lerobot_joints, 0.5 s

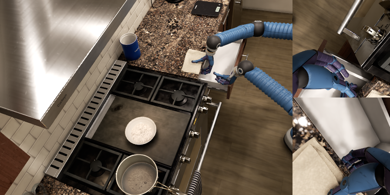R joints 72 59 -41 90 67 -100 -124, 834 -603 885, 67 -38 -64, -46 46 -76, 84, tips 15 -8 141, 23 90 142, 6 92 142, -11 92 138. L joints 105 -2 -87 75 -94 60 22, 802 -414 953, 47 -82 -32, 23 -23 95, 31, tips 15 -19 144, 23 -64 142, 6 -64 142, -11 -65 137. Torso joints 207. Camera 1418 565 2310, -9 -61 -79, -92 36 -17
{"right_j1.pos": 71.8, "right_j2.pos": 58.7, "right_j3.pos": -40.5, "right_j4.pos": 89.7, "right_j5.pos": 66.9, "right_j6.pos": -100.0, "right_j7.pos": -123.7, "right_grip.pos": 73, "right_thumb_x.pos": 14.7, "right_thumb_y.pos": -8.5, "right_thumb_z.pos": 141.4, "right_index_x.pos": 23.0, "right_index_y.pos": 90.5, "right_index_z.pos": 142.5, "right_middle_x.pos": 6.1, "right_middle_y.pos": 91.5, "right_middle_z.pos": 142.2, "right_ring_x.pos": -10.7, "right_ring_y.pos": 92.2, "right_ring_z.pos": 137.8, "left_j1.pos": 105.2, "left_j2.pos": -2.2, "left_j3.pos": -86.6, "left_j4.pos": 74.6, "left_j5.pos": -94.1, "left_j6.pos": 60.0, "left_j7.pos": 22.0, "left_grip.pos": 27, "left_thumb_x.pos": 14.6, "left_thumb_y.pos": -18.6, "left_thumb_z.pos": 144.5, "left_index_x.pos": 23.0, "left_index_y.pos": -64.3, "left_index_z.pos": 142.1, "left_middle_x.pos": 5.7, "left_middle_y.pos": -64.5, "left_middle_z.pos": 141.8, "left_ring_x.pos": -10.8, "left_ring_y.pos": -65.2, "left_ring_z.pos": 137.3, "t1.pos": 207.4}

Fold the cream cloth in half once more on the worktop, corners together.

{"right_j1.pos": 72.7, "right_j2.pos": 58.6, "right_j3.pos": -40.2, "right_j4.pos": 90.0, "right_j5.pos": 67.6, "right_j6.pos": -101.6, "right_j7.pos": -123.2, "right_grip.pos": 78, "right_thumb_x.pos": 16.6, "right_thumb_y.pos": -11.8, "right_thumb_z.pos": 140.5, "right_index_x.pos": 23.1, "right_index_y.pos": 96.0, "right_index_z.pos": 142.5, "right_middle_x.pos": 6.1, "right_middle_y.pos": 96.2, "right_middle_z.pos": 142.2, "right_ring_x.pos": -10.7, "right_ring_y.pos": 96.8, "right_ring_z.pos": 137.8, "left_j1.pos": 105.3, "left_j2.pos": -2.1, "left_j3.pos": -86.6, "left_j4.pos": 74.8, "left_j5.pos": -94.2, "left_j6.pos": 60.0, "left_j7.pos": 22.1, "left_grip.pos": 27, "left_thumb_x.pos": 14.7, "left_thumb_y.pos": -18.4, "left_thumb_z.pos": 144.5, "left_index_x.pos": 23.0, "left_index_y.pos": -64.8, "left_index_z.pos": 142.1, "left_middle_x.pos": 5.7, "left_middle_y.pos": -64.5, "left_middle_z.pos": 141.8, "left_ring_x.pos": -10.8, "left_ring_y.pos": -65.2, "left_ring_z.pos": 137.3, "t1.pos": 207.2}
